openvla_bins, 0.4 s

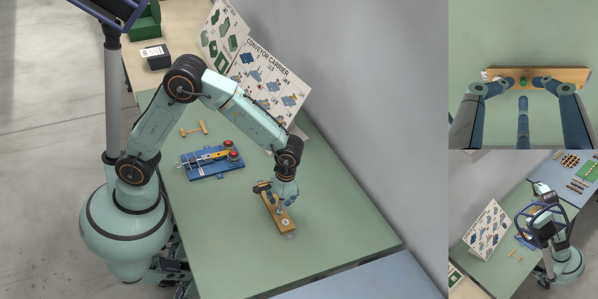R 181 180 1286, 0 70 72, 18 -71 68, 35, tips 0 -26 147, 22 13 146, -22 13 147. Base. Camera 1105, 0 -70 -72

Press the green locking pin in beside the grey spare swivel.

128 137 137 128 128 128 33 128 135 126 121 124 125 136 124 125 128 128 128
